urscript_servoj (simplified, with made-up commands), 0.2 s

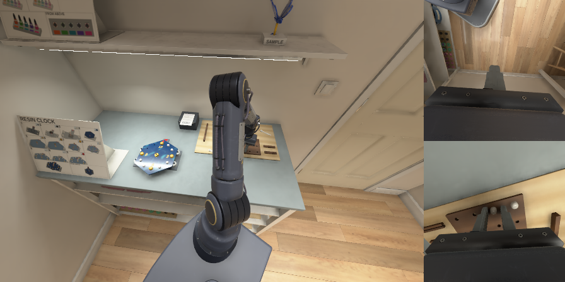R joints 30 26 -54 104 25 42 -22, 176 -585 31, 0 0 -100, 95 31 0, 26. L joints 61 -33 12 120 -6 76 -21, 171 379 252, 1 0 -100, -48 88 0, 0. Torso joints 535. Base. Head -54 49. Camera 17 -64 686, 39 -53 -75, -81 -59 0
right: servoj([0.5236, 0.4512, -0.9424, 1.8175, 0.4385, 0.7302, -0.3809])
right: rq_move(195)
left: servoj([1.0628, -0.5681, 0.2031, 2.0968, -0.1087, 1.3297, -0.3655])
left: rq_move(255)
set_torso([0.535])
set_base([0.000, 0.000, 0.0000])
set_head([-0.9372, 0.8474])

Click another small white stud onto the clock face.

right: servoj([0.5236, 0.4507, -0.9428, 1.8171, 0.4373, 0.7317, -0.3804])
right: rq_move(255)
set_base([0.000, 0.000, -0.0002])
set_head([-0.9348, 0.8474])
